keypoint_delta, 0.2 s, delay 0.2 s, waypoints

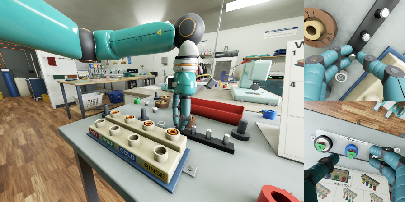R 384 -56 -133, 1 100 1, -96 0 27, 49, tips 0 -34 146, 12 33 147, -12 33 147. L 86 147 272, 1 100 -1, -5 -1 -100, 6, tips 0 12 145, 12 -12 147, -12 -12 146. Base. Camera 186, 0 28 96, 100 0 0

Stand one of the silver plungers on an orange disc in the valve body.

R500500500495499502504499500t500499500i500500500m500500500 L500500500501500506499500494t500497500i500504500m500505500 B500500500
